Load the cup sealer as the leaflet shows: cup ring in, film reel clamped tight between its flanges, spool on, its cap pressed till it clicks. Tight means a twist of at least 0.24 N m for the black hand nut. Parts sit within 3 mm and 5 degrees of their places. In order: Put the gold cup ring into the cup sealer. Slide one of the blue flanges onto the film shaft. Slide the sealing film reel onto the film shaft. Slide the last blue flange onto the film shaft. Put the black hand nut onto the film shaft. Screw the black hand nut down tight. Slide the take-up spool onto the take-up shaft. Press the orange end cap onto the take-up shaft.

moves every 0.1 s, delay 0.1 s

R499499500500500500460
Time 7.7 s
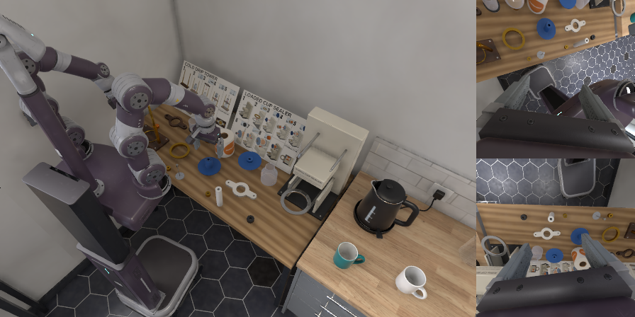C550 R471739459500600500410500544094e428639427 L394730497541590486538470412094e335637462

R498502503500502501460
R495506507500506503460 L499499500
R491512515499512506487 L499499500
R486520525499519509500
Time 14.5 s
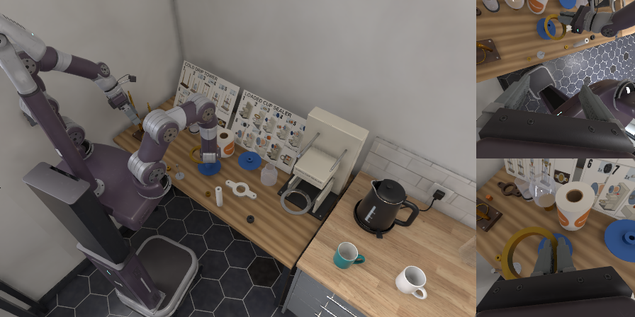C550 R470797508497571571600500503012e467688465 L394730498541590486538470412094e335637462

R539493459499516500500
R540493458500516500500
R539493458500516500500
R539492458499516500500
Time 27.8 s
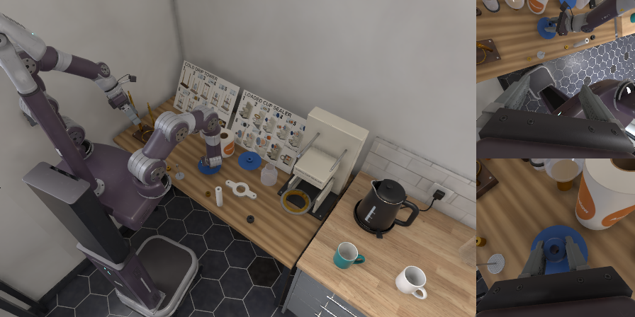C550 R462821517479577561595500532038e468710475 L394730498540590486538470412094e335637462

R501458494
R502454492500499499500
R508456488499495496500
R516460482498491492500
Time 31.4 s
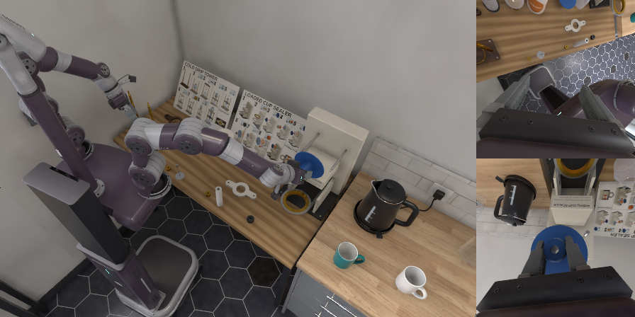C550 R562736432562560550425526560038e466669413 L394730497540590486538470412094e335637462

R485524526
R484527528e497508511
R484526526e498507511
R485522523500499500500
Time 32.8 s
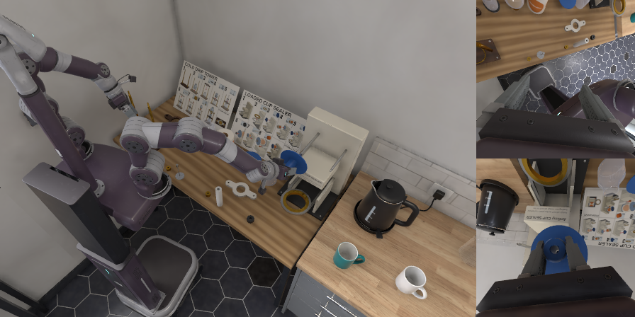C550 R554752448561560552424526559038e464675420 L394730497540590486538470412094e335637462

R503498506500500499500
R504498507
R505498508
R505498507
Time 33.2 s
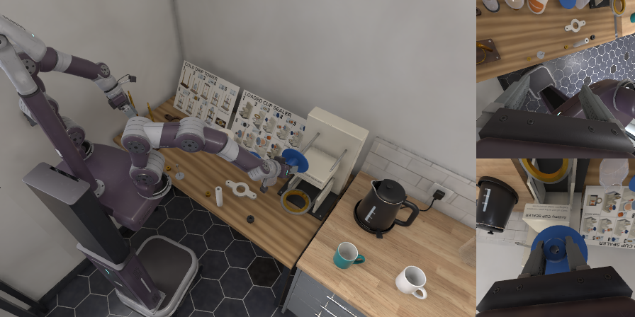C550 R555752450562559552424527559038e465675421 L394730497540590486538470412094e335637462

R503499505
R501499503
hold
hold
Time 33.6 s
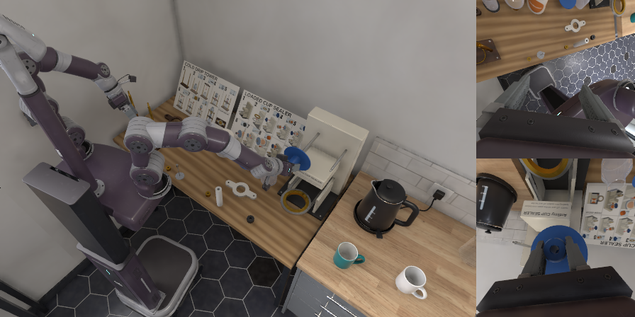C550 R557752453562559552424527559038e467676422 L394730497540590486538470412094e335637462

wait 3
R498498500
hold
hold
R501499504
R504499508
R509498515
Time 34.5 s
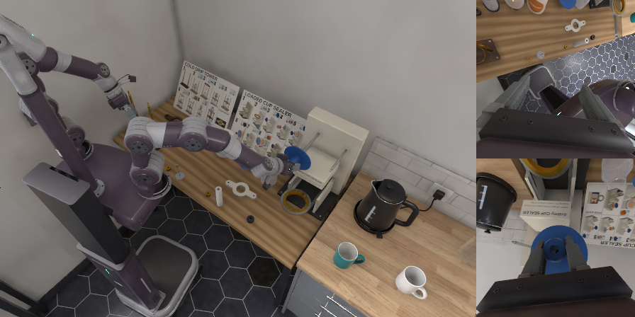C550 R558752454562559552424527560038e467676422 L394730497541590486538470412094e335637462

R514498521
R519498526
R522498530
R523498531
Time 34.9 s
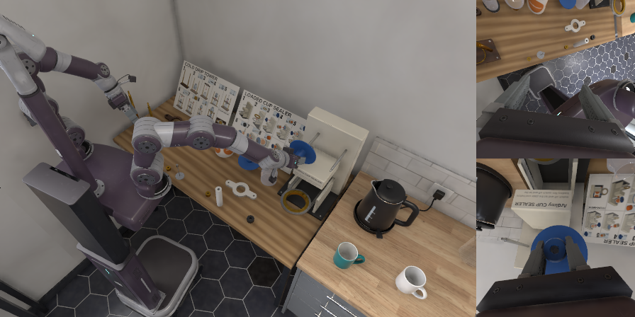C550 R565752463561560552424527559038e472678426 L394730497541590486538470412094e335637462

R523498531
R523498531
R522498530
R519497525
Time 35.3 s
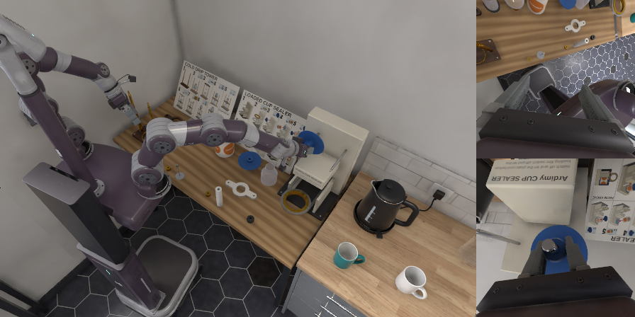C550 R575752477561560552424526559038e480682433 L394730497541590486538470412094e335637462

R515497520
R511497515
R507497511
R504497507
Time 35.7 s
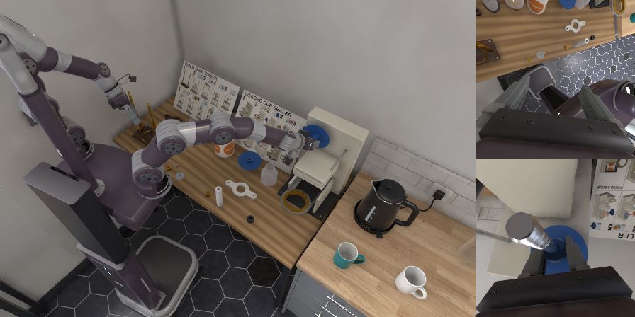C550 R582752485561560552424527559038e486686438 L394730498541590486538470412094e335637462

R502497504
R501497502
hold
hold
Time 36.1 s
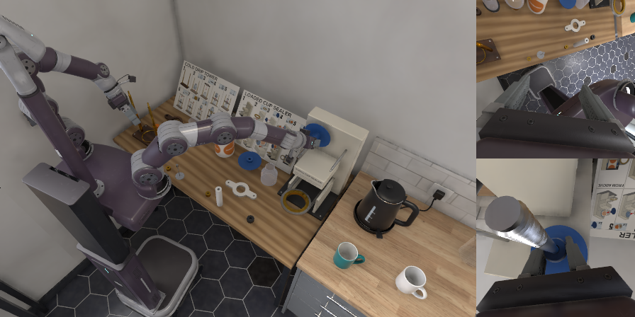C550 R583752486561560552424526559038e487687439 L394730497541590486538470412094e335637462

R500497502500500499522
R500496501
R499496501
R497497498
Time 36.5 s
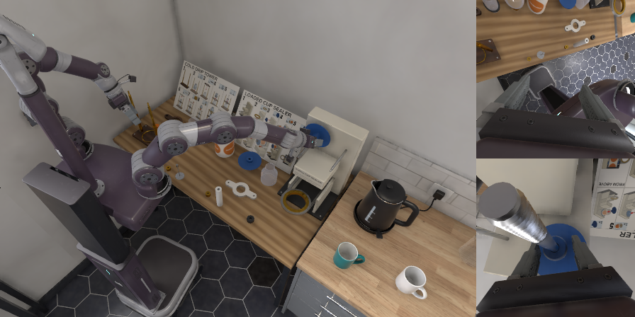C550 R583751486561560551424527559060e487687439 L394730498540590486538470412094e335637462

R493493495
R489490491
R482483486
R478479482
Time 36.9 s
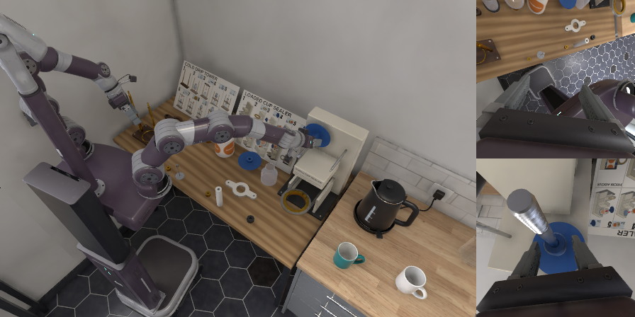C550 R580749484562559552424527559060e485684438 L394730498540590486538470412094e335637462

R480481484
R486487490
R493494495
hold
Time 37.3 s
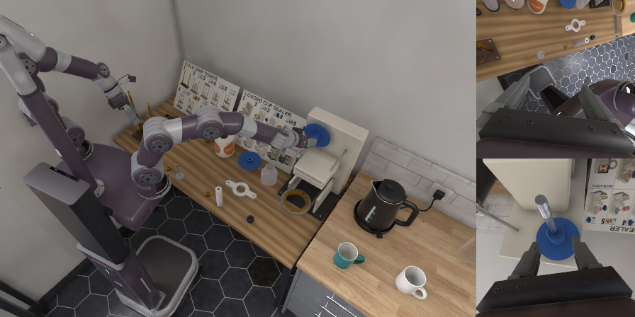C550 R573742478562559552424527559060e478676434 L394730497540590486538470412094e335637462

R499499500
hold
hold
hold
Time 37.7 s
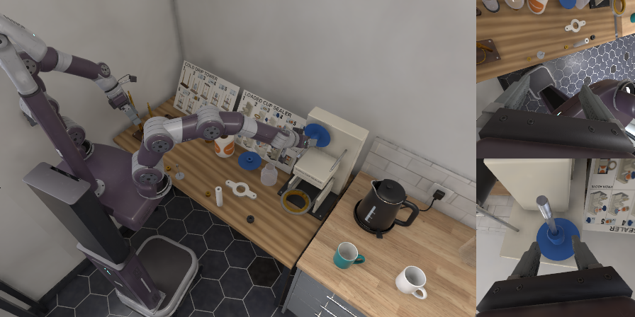C550 R573742478562560552424527559060e478676434 L394730498540590486538470412094e335637462

R497498499
hold
hold
hold
R498498500
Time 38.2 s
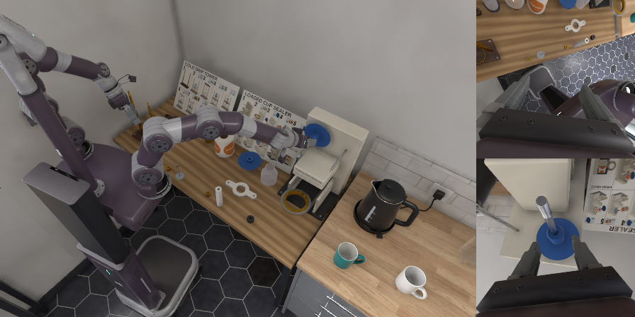C550 R573742478562560552424527559060e477676434 L394730497540590486538470412094e335637462

hold
R495498502499499500497
R491498505498496500497
R482497511495492500500
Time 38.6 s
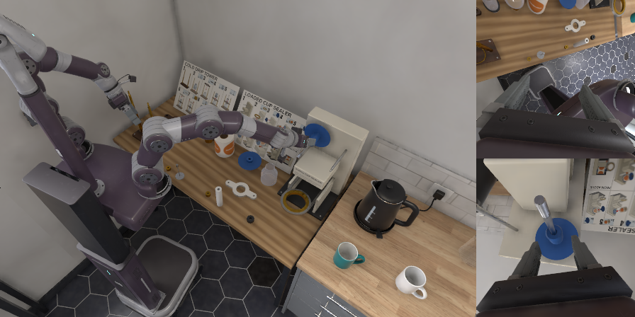C550 R572742479561560552423528558057e477675434 L394730497540590486538470412094e335637462

R472498518491487501500e494483507 Le499500500
R461500526488483501500
R454503531486480501500
R450505533485478501500
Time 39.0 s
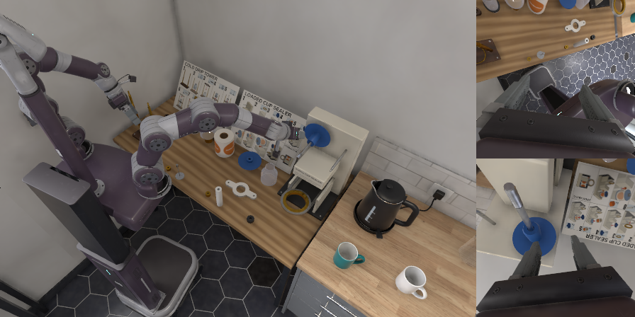C550 R557742489548569554412535533057e472668438 L394730497540590486538470412094e335637462

R450507532485477501500
R450510532485477502500
R450512531485478502500
R451515530486479501500
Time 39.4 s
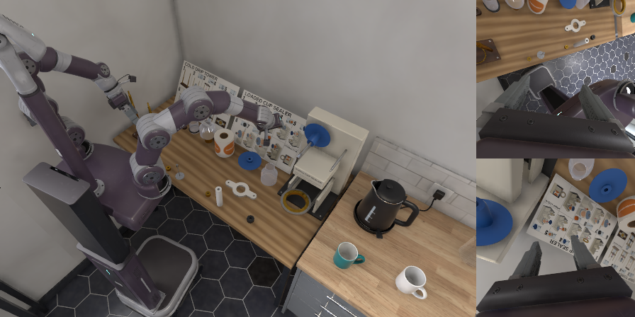C550 R536747503530582550407537495057e467663446 L394730498540590486538470412094e335637462

R451517530486478501500
R452519530486478502500
R454521528486479502500
R454523527486480501500
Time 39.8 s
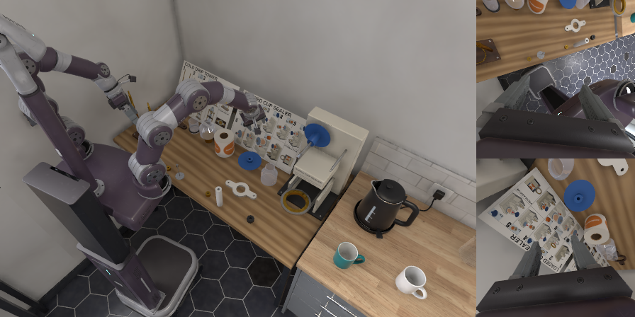C550 R519754514516590540412532464057e465664453 L394730498540590486538470412094e335637462

R455524527487480501500
R457525526487481501500
R458526525487481501500
R458528524488481501500
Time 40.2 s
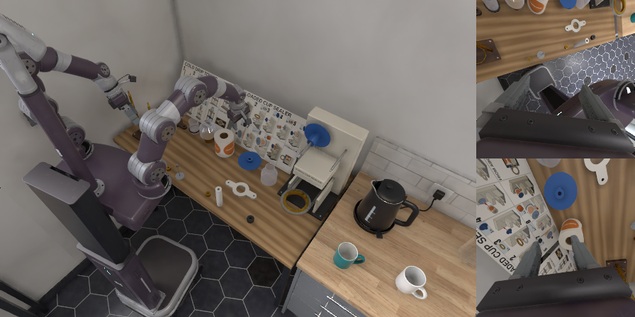C550 R500765525506597523427520435057e461669466 L394730498540590486538470412094e335637462

R459529524488482501500
R462529522489483501500
R468527519491485500500
R475522514493488500500
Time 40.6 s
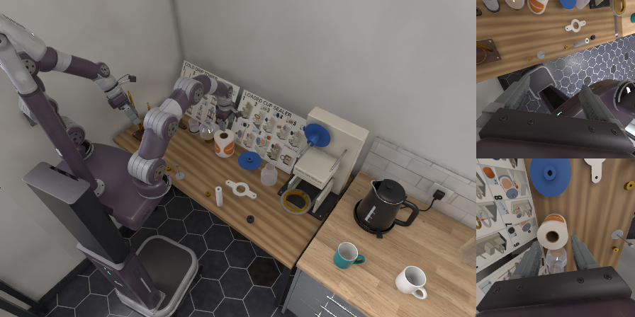C550 R484778535501600506447505416057e457680480 L394730498540590486538470412094e335637462

R484514509496493500500
R491507504498496501500
hold
R499500499
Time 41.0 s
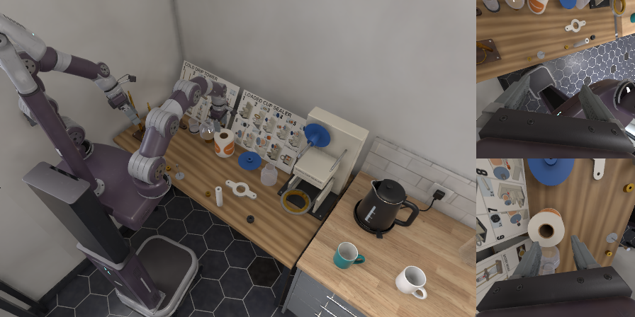C550 R478784539500600500456500410057e454688486 L394730498541590486538470412094e335637462

hold
hold
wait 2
R501499499
hold
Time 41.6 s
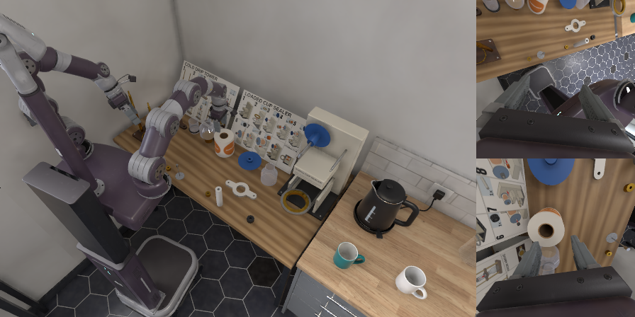C550 R478784539500600500456500410057e454689486 L394730498541590486538470412094e335637462

hold
hold
R499508499
R498519498
R497533497500500499500
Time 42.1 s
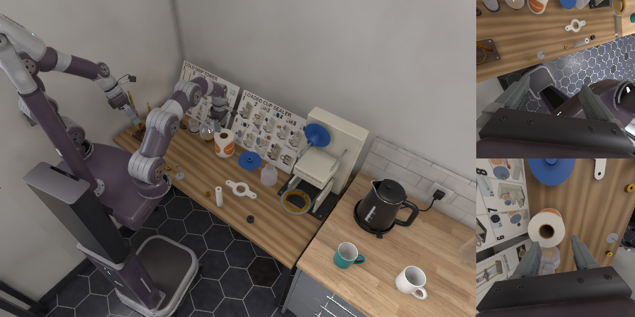C550 R478786539500600500456500410057e454691487 L394730498541590486538470412094e335637462

R496541496
R497538496
R498530497
R499525498
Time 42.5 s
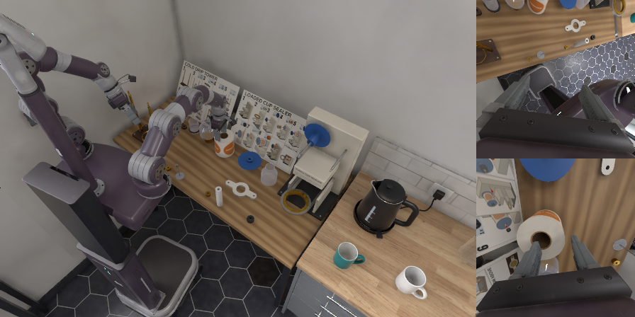C550 R477802538500600499456500410057e455702490 L394730498541590486538470412094e335637462

R499522499
R500516499
R500510499
R500504499
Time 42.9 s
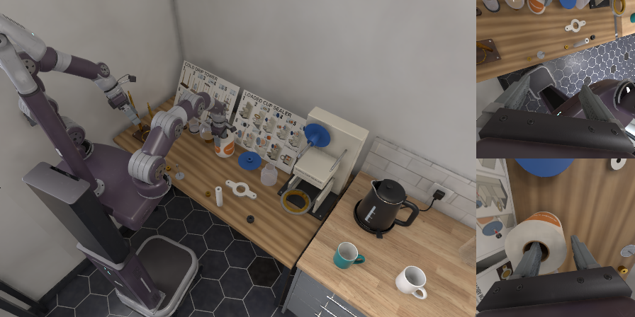C550 R477810538500600500456500410057e455707490 L394730498541590486538470412094e335637462

hold
hold
R499499499500500500468
hold
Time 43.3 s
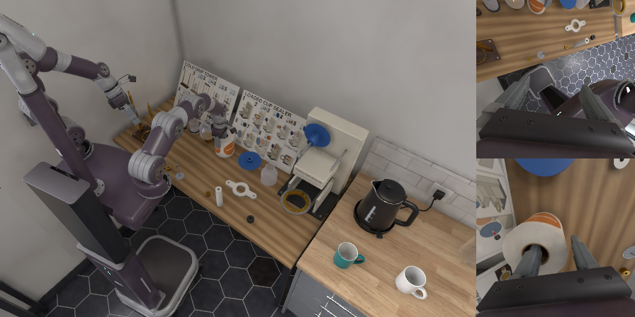C550 R477811538500600500455500410057e455708490 L394730498541590486538470412094e335637462

hold
hold
hold
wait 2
Re502495505 Le499500501
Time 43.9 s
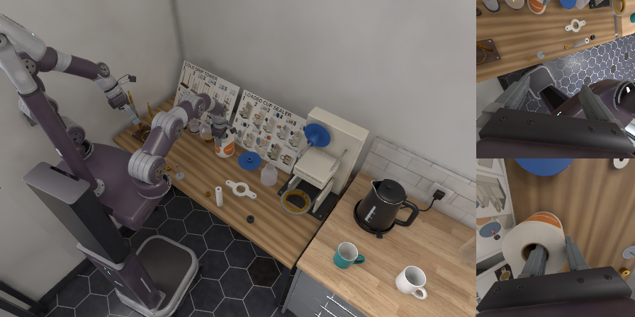C550 R477812538500600500455500410038e455708491 L394730498541590486538470412094e335637462

R500499500
Re502494506 Le500501501
hold
hold
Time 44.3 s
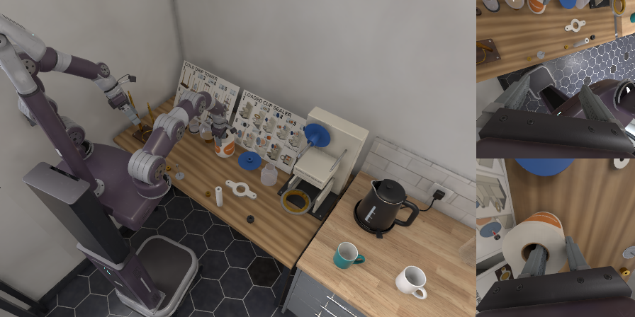C550 R477812538500600500456500410038e456706492 L394730498541590486538470412094e335637462

Re501497503 Le500501500
hold
R499497499
R499492499
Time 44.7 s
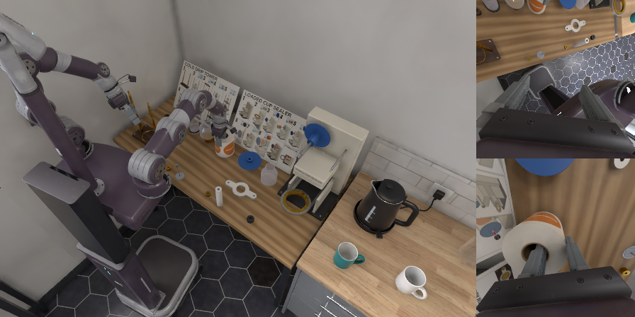C550 R477812538500600500456500410038e457705493 L394730498541590486538470412094e335638461

R499483500
R500470501
R500457500
R500451499
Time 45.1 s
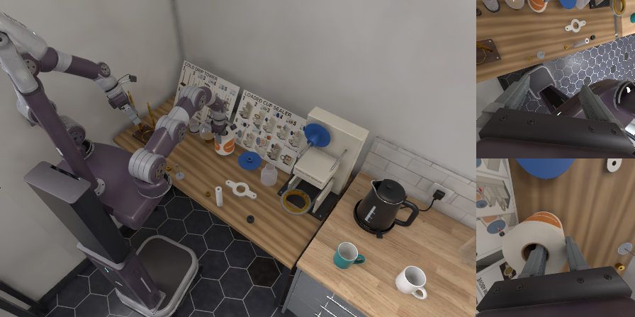C550 R477804538500600499456499410038e456700493 L394731498540590486538470412094e335638461

R501451496502500499500
R504457488503500498500
R509465478505501497500
R515475465507501496500
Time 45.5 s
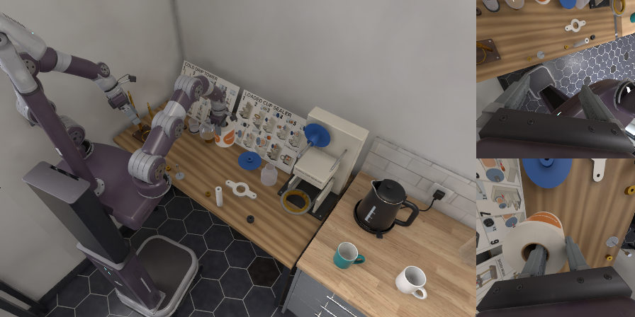C550 R478786535502600502455502411038e455684488 L394730498541590486538470412094e335638461

R519482455508501495500
R522486450509502493500
R524487450509502491500
R524487449509502490500
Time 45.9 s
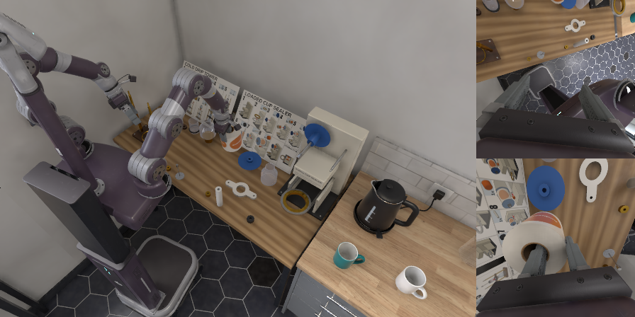C550 R489780513513598517454521414038e459666472 L394730498540590486538470412094e335638461

R520488455508502491500
R513490468505502493500
R510492478503501494500
R509492482502501494500
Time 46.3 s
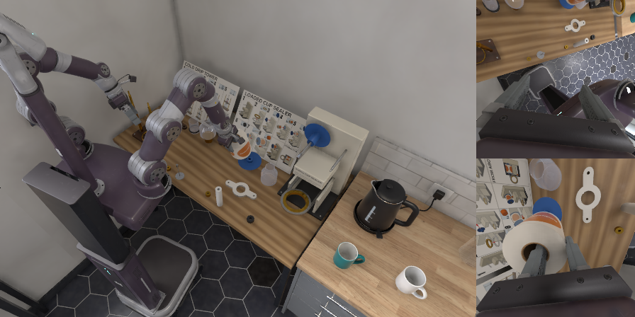C550 R496777499523594524455532417038e461661464 L394730497540590486538470412094e335638461

R507492483502502494500
R507492483503502494500
R509490477504501492500
R515486463506502487500
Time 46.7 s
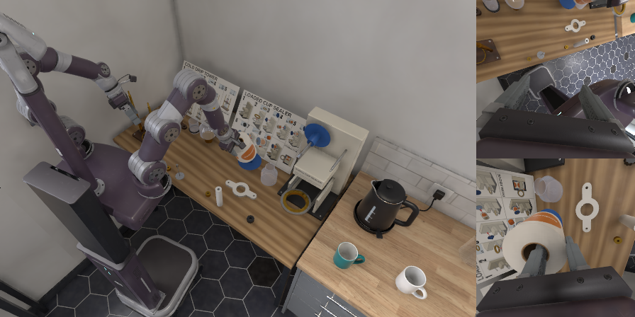C550 R500776492531592526456538419038e462659459 L394730498540590486538470412094e335638461

R520482452506504483500
R522481447504505482500
R523480448503505481500e507500470
R523477450505503479500e505505465 Le502497502
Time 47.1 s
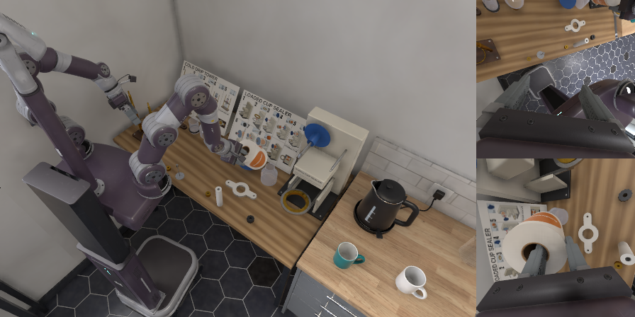C550 R509769472553579530463554424038e465656448 L394730497540590486538470412094e335638461

R522475457509501478500e510509462
R520472467516498478500e518513458
R515474478521495483500e521519456 Le500500500
R513473486526493487500e521521454
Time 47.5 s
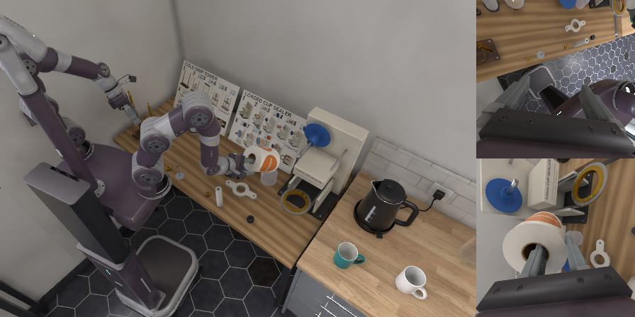C550 R518759455573553544484575436038e470659431 L394731498541590486538470412094e335638462

R511475488529492491500e520522455
R510476486530491495500e517524455
R510476481530491497500e513524458 Le500499500
R511478476527492498500
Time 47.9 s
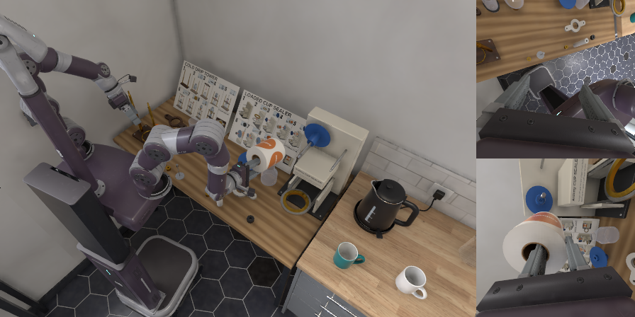C550 R523750450568521570500596471038e478668411 L394730497541590486538470412094e335638462

R510483475522494500500
R508488480515496500500
R505492488509498499500
hold
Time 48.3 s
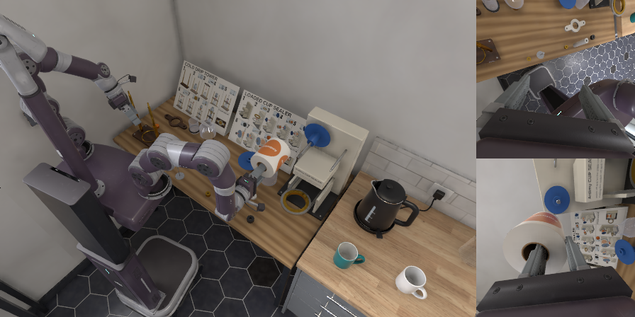C550 R527744440562501579501600498038e481676398 L394730497541590486538470412094e335637462

R499497500502500499500
hold
hold
R502499499
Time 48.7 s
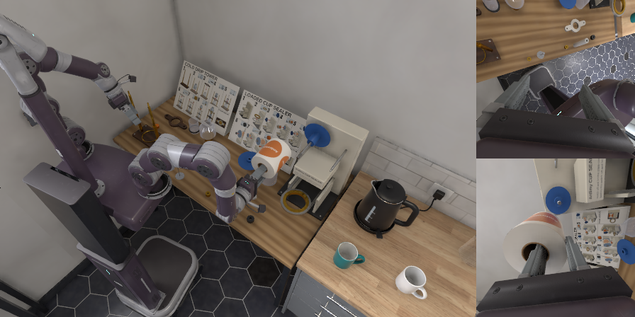C550 R528744440561500579500600499038e481677397 L394730498540590486538470412094e335637462

R507503499502500498500
R514510498
R519516496503501498500
R524520494
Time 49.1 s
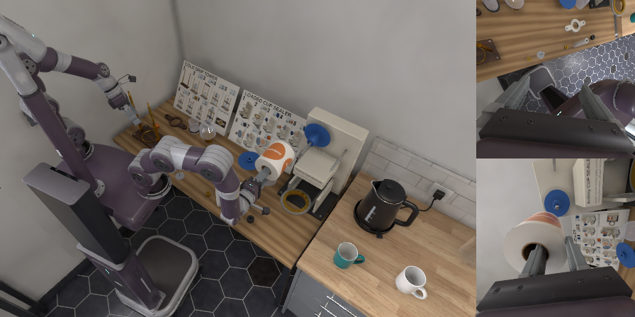C550 R533748439561499579501600500038e484680397 L394730497541590486538470412094e335637462

R526521495503501498500
R524518498
R520512504502501498500
R519505513
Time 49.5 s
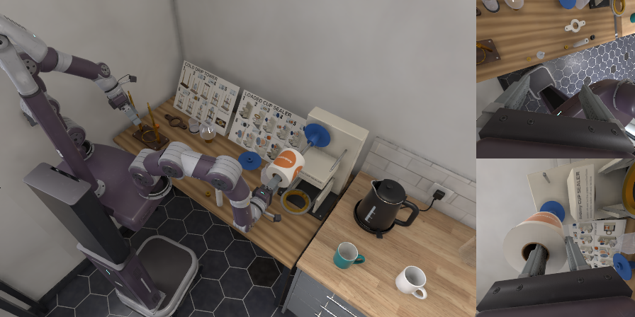C550 R544757438562497579502600503038e490692396 L394730497540590486538470412094e335637462

R520500521
R522497528
R523496531
R522496529
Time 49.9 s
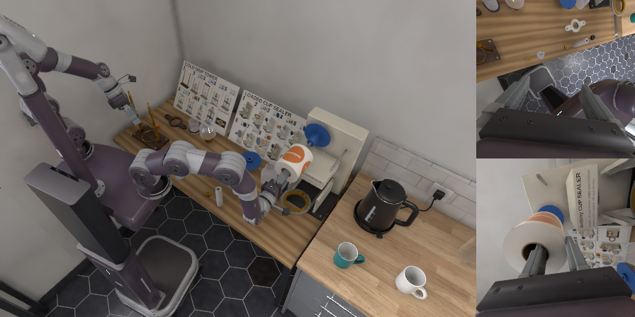C550 R554759448562497578502600503038e494696404 L394730497541590486538470412094e335637462

R518496525
R512495518
R506495511
R502494504
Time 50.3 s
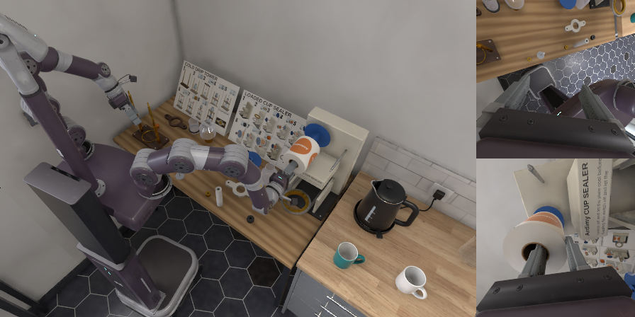C550 R561759457562497578502600503038e496698413 L394730498540590486538470412094e335637462

hold
hold
hold
R498496499502500498500
hold
